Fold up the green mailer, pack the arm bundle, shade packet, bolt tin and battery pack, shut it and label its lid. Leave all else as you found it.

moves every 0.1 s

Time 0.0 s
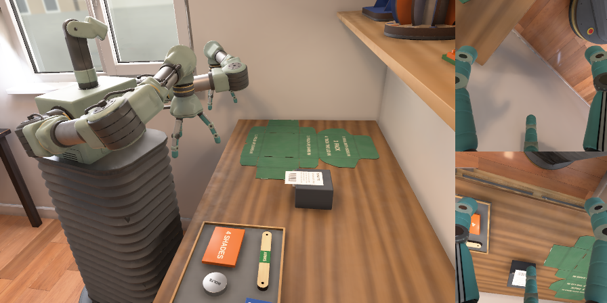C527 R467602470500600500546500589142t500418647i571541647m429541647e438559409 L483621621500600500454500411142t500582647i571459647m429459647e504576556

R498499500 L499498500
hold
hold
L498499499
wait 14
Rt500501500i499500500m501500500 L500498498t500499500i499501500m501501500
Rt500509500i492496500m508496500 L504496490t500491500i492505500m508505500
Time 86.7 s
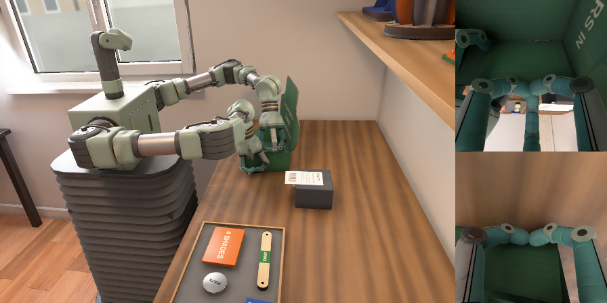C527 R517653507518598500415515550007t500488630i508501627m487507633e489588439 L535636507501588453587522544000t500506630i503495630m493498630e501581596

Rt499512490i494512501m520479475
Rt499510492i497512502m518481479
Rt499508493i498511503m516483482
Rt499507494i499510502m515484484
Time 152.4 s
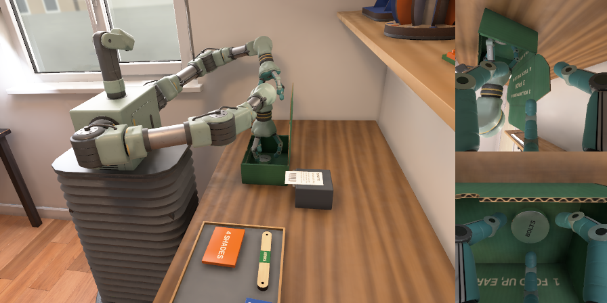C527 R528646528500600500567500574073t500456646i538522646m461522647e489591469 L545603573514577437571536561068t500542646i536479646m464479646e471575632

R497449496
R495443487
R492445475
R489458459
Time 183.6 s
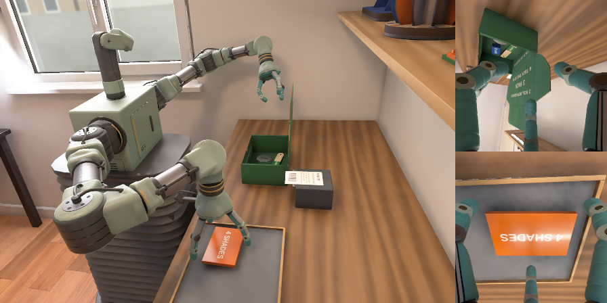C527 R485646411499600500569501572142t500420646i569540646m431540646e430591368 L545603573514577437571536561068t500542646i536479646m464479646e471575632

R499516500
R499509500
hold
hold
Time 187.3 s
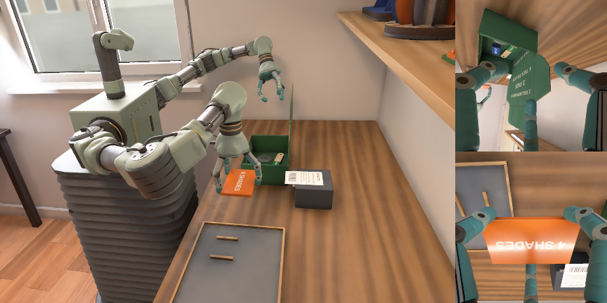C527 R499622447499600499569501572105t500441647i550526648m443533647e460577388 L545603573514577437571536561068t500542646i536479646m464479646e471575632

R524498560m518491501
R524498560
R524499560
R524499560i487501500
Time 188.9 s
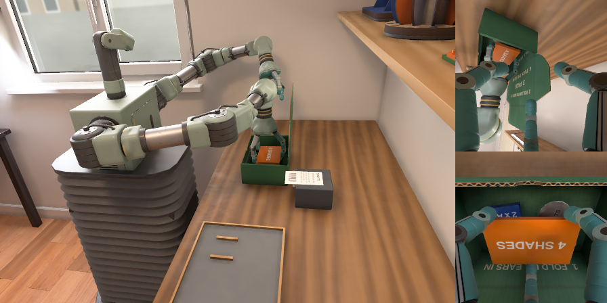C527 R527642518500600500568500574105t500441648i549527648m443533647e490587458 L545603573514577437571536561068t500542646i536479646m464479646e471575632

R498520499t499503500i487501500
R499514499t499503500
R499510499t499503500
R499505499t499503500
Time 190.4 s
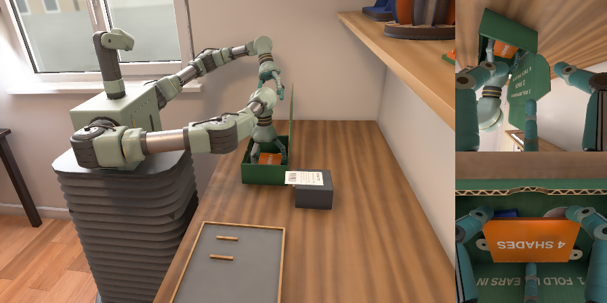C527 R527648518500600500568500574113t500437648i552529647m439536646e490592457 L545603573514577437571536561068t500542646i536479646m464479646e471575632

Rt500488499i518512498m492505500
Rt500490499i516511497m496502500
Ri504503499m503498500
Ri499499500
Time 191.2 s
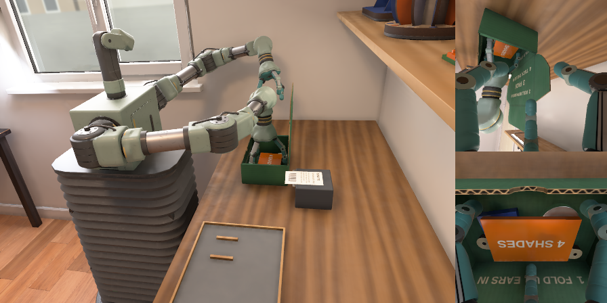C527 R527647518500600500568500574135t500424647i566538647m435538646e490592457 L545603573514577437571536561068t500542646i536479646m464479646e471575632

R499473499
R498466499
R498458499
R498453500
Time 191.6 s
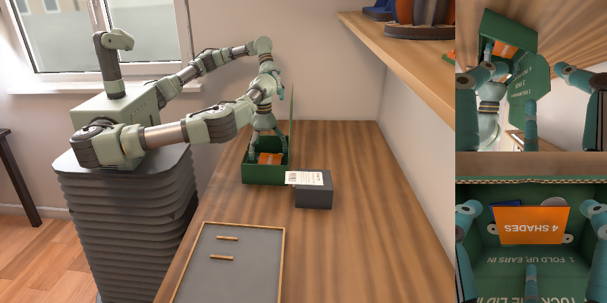C527 R527634517500600500568500574135t500424647i566538647m435538646e489584458 L545603573514577437571536561068t500542646i536479646m464479646e471575632

R498454500
R498460499
R498475499
hold
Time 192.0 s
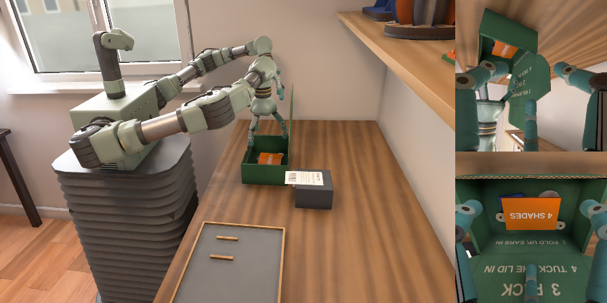C527 R527622518501600500568500574135t500424647i566538647m435538646e488574459 L545603573514577437571536561068t500542646i536479646m464479646e471575632

hold
R499499499
hold
R498497498500499499500t500503500i496498500m504498500
R495489491500494496500t500511500i490494500m511494500
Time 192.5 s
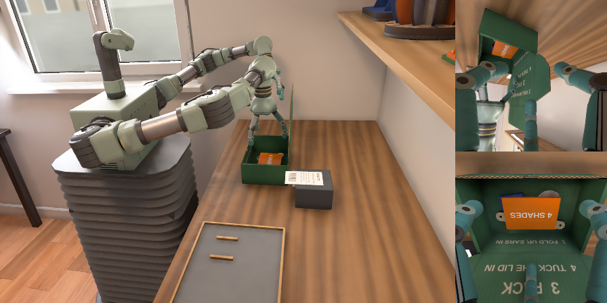C527 R527621517501600500567499574131t500426647i564537647m437536647e487573460 L545603573514577437571536561068t500542646i536479646m464479646e471575632

R491480480501490491500t500511500i490494500m511494500
R487475466501487488500t500509500i490494500m510494500
R485476455501486487500t500506500i490494500m510494500
R485479449501485488500t500505500i490494500m510494500e489497438
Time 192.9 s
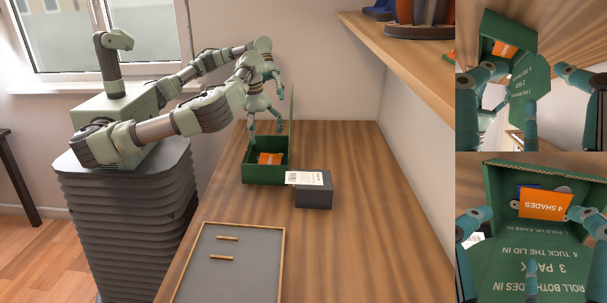C527 R524614505515599502553490584103t500438647i551529647m451529647e486569444 L545603573514577437571536561068t500542646i536479646m464479646e471575632

R486483447501485488500t500505500i490494500m510494500
R489485445501486488500t500507500i490494500m510494500
R491487444501486487500t500508500i490494500m509495500
R494488444501486488500t500509500i496498500m504497500
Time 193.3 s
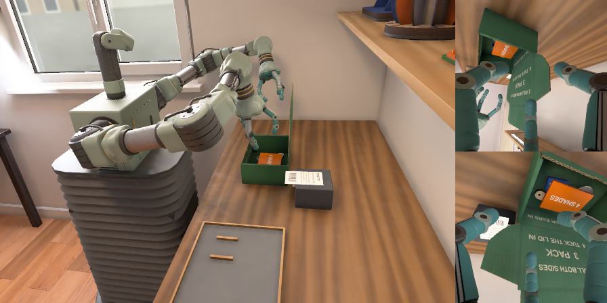C527 R521608485530595509535481592080t500446647i540522647m462522647e480570420 L545603573514577437571536561068t500542646i536479646m464479646e471575632

R497490444501486488500t500509500i495498500m503498500
R502492443501486488500t500509500
R507493443501485487500t500502499i494497499m506497499 L501499500500499500500
R513494445501485487500t500512498i482490496m518490496 L510500501501497499500
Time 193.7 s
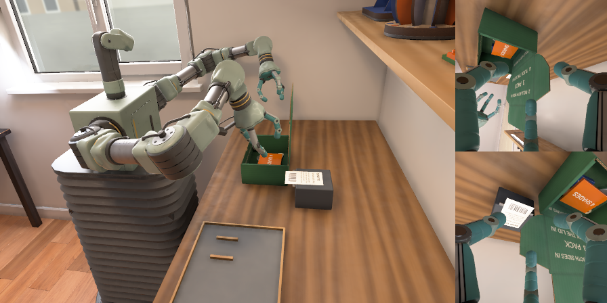C527 R524606465542589517514475596068t500454646i535520646m465520646e469574399 L545603573515577437570536561068t500542646i536479646m464479646e471575632

R520495448501486487500t500502500i498498500m502499500 L522500502501494498500
R529496454501486487500t500513498i490494497m510494497 L536502501502492497500
R537498460501486487500t500498501i509505502m490505502 L547503500502492497500
R544500474501487488500 L553503495502492496500
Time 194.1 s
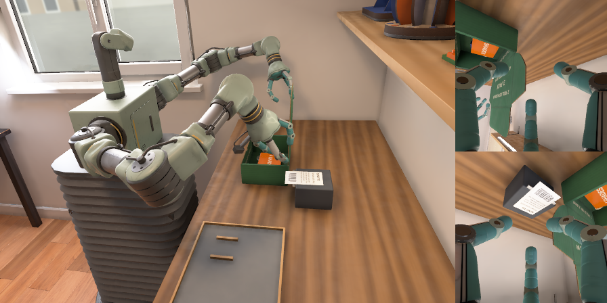C527 R535604450552581527492473596055t500462646i530517646m470517645e460582387 L559604574523577441566533568068t500542646i536479646m464479646e477574627

R548502488500489489500m491505502 L553502489502492496500
R542501507500492493500 L542501479502492496500e527494466
R532500519 L529500472502491496500
R518498525 L511499470501491496500
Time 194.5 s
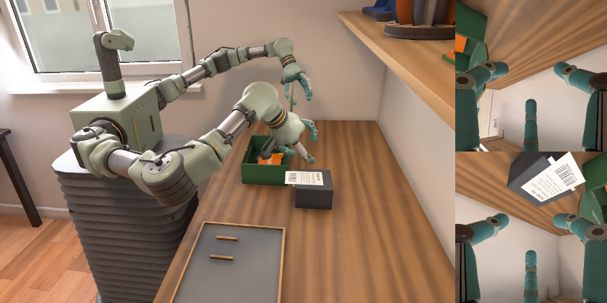C527 R550605453555577532481474595067t500458647i536521647m464520647e465585392 L575606567532578445560529575068t500542646i536479646m464479646e487572616

R507498523 L498497474501492496500
R501498515500501499500 L493497484501495497500
L495497492
R499499501 L498499497500499499500
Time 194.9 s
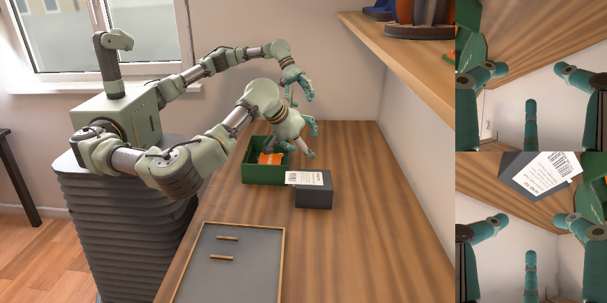C527 R551605458556577532482474595067t500458647i536521647m464521647e469585396 L574605562537577448556526579068t500542646i536479646m464479646e487571617

hold
hold
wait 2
R498498499
L498497499
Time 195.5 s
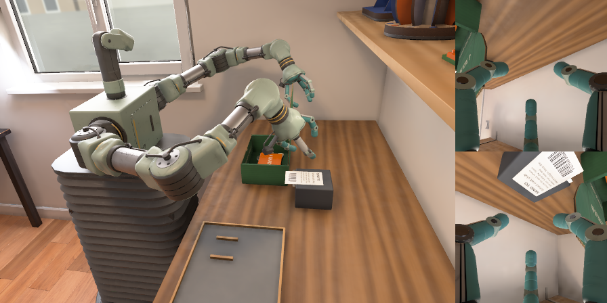C527 R551605458556577532482474595067t500458647i536521647m464521647e469585396 L574605561538577448556526579068t500542646i536479646m464479646e486572617

hold
hold
hold
R500499502 L497499494
R501499505 L495499490
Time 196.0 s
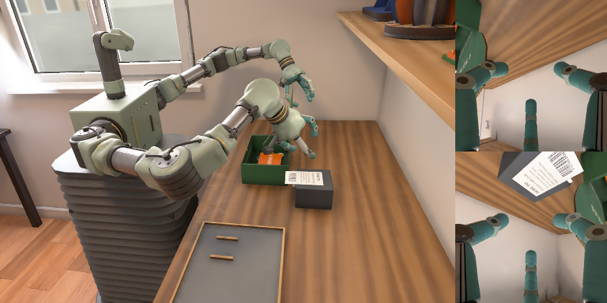C527 R552605458556577532482474595067t500458647i536521647m464521647e469585396 L574605561538577448556526579068t500542646i536479646m464479646e486571617

R499498508500500499500 L493499489
R494498508499500499500 L490498492501499499500
R489497508498501499500 L486497496502498498500
R484497508497503499500 L482497498502497497500
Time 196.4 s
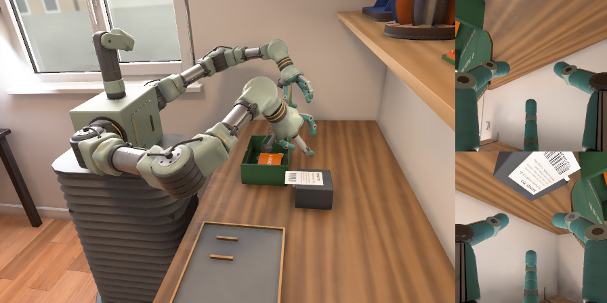C527 R551605461556577531482475595066t500458647i536518647m464521647e469584397 L571605558539577449555525580067t500542646i536482646m464479646e485571618

R481498509498505499500i501503500 L479497498501496498500
R479498511498506499500i500505500 L476497497501495498500i501495501
R479499514500506499500i501506500 L475498494500494500500
R480499517501505500500i502507501 L474498491499494501500i502493501
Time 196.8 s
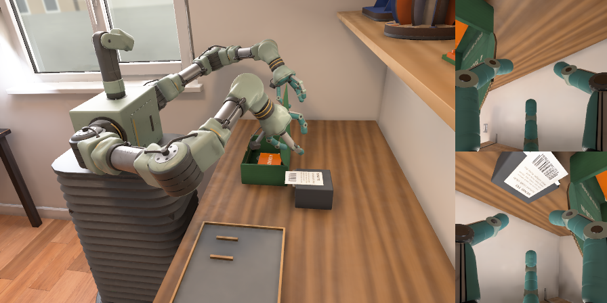C527 R544604464559577525487478597066t500458647i537513646m464521647e469582396 L564605559543577453551522583066t500542646i537487646m464479646e480571624

R483499520503504501500i502510501 L476499487498496502500i500488501
R487501521505502502500i502510501 L479500485497498504500i500487501
R493502520508498503500i501510501 L484502483495502506500i501490501
R497504519510494505500i499510500 L488503483493506509500i500492501
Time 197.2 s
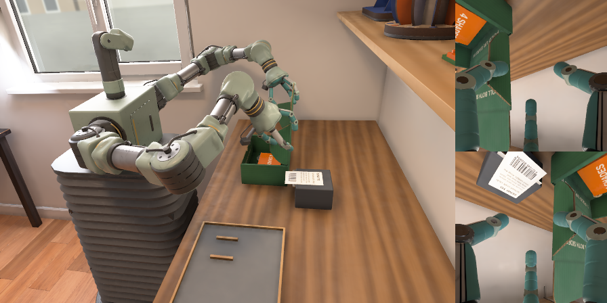C527 R539605471558577528490473596068t500458647i538520647m464521647e470583398 L557605554541577451549527583069t500542646i537478647m464479646e478571626

R502504515511490506500i498508500 L494503484493510510500
R504503513511487506500 L498503485493513510500
R506502511511485507500i498503500 L500502486494515511500i499497500
R506503510510484508500i498502500 L500502486495516512500i499498500
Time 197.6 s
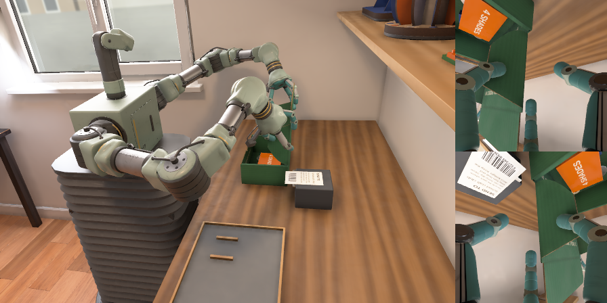C527 R540606476546576546479460589069t500458647i537525647m464521647e472589399 L555607548523577440556540573070t500542646i538476647m464479646e483573622

R506503510509484510500i498501500 L500503486496516513500i498499500
R506503510508484511500i499501500 L500503486498516514500i498499500
R505503511507484512500i499500500 L499503486499516514500i498500499
R504503510505486511500 L499502486501514512500
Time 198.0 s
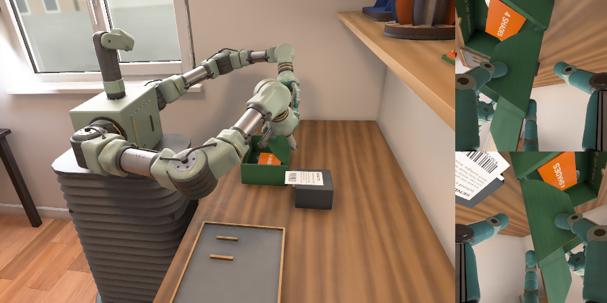C527 R542608481524576560468448579068t500458647i536523647m464521647e476591406 L555608544497576435562553559069t500542646i537477647m464479646e492573610

R501501507503490507500i499501500 L498501490501510508500
R499500504i500501500 Li499499500
Ri500501500
Ri500501500 Li498499500
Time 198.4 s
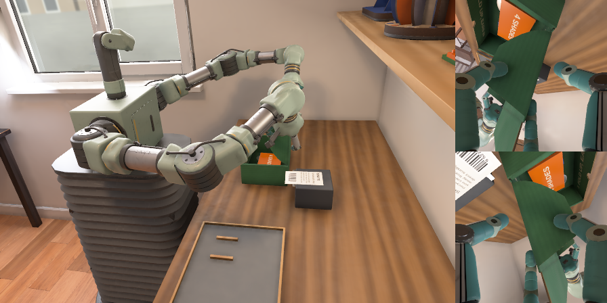C527 R542609483513576564464443574067t500458647i536522646m464521647e479590410 L555609541486576436563557553068t500542646i537478646m464479646e497572602

Ri500501500 Li498500500
R497499500 L497499499
R487501502 L487501501
R476503504501501500500 L477503503500500500500
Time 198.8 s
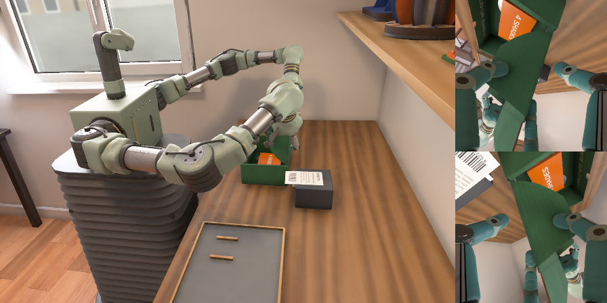C527 R541609483514576564464444574067t500458647i536521646m464521647e478590409 L554609542486576436563557553068t500542646i536479646m464479646e496572604

R475507505 L475506504
R479510504500501500500i501502501 L479509503
R482516504 L481516503
R480522504 L480522504i500498501
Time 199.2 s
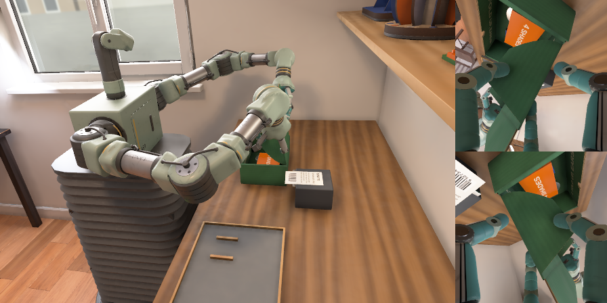C527 R533613485514576564465444575068t500458647i537521647m464521647e475595404 L546613543486576436563557553067t500542646i535479646m463479646e491575612

R479525504 L479525504i501498501e491512517
R480526504 L480526504e490511516
R484525503500498500500 L483525503500502500500
R487524502500496500500i499501500 L487523503500504500500i501499500m502501500
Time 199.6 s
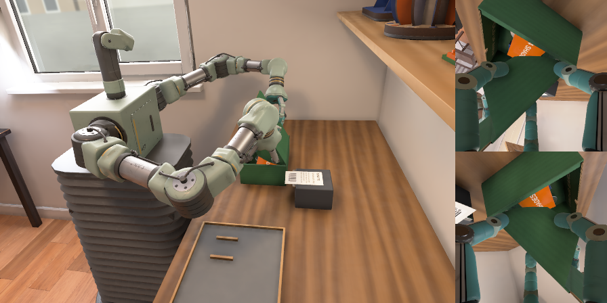C527 R527622486514575564465443575069t500458647i537522647m462521647e473602401 L540622545485575436563557553069t500542646i536479647m462478646e487579619

R491522500500493500500i499500500m502500500 L492521502500507500500
R495520499500491500500 L495519502500509500500m504502500
R497516499500490500500i499500499m504499500 L497517501500510500500
R498513499500491500500m504498500 L498514500501509500500m505503500
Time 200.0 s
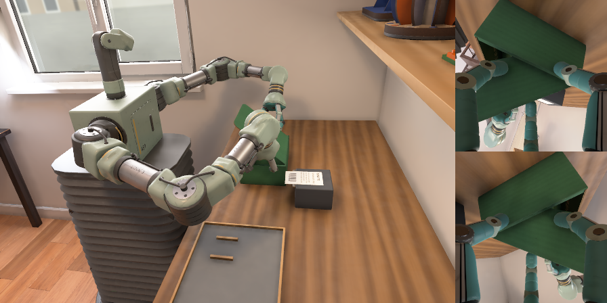C527 R525630486508575565457443570070t500458647i537521647m462523647e472606401 L538629546479575437568557546071t500542646i538479647m461477646e488582618

R498508499i498501499m504497500 L498508499501506500500
Ri499500500 Li498499499m505504500
R498500499500499500500m503497500
Ri501499501m503496500 Lm505505500
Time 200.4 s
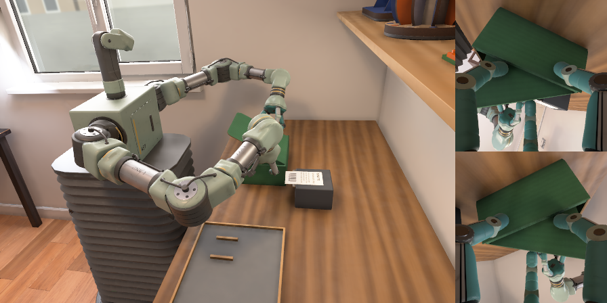C527 R524632486505575566454443568068t500458647i536521646m463523647e472607401 L537632546476575439570557542070t500542646i537479646m463477647e490583616

Ri501500500
R499497499500501501500t500496500i504502500m500498499 Li499500500m505505500
R497488497500503502500t500487500i511506500m491504500
R494476496501506504500t500479500i518510500m480510499 Lm505506499
